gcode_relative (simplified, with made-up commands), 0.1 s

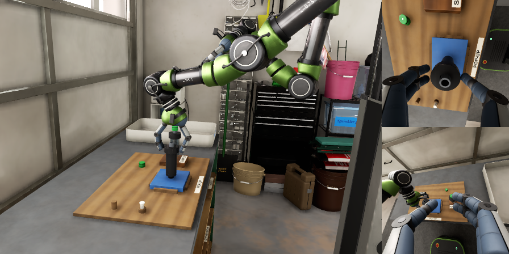R 508 -232 1247, 70 21 -68, 11 -97 -19, 27, tips 0 -23 145, 12 21 146, -12 21 146. L 597 3 952, 8 -3 -100, -100 2 -8, 59, tips 0 39 145, 12 -38 147, -12 -38 146. Base. Camera 381 1000 1295, 14 -96 -25, -99 -15 3

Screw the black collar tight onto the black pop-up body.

T1 G91 G1 X-0.1 Y0.4 Z0.1 A0.0 B0.0 C0.0 S27.8
T2 G91 G1 X0.0 Y0.0 Z0.0 A-0.6 B0.1 C11.0 S60.2
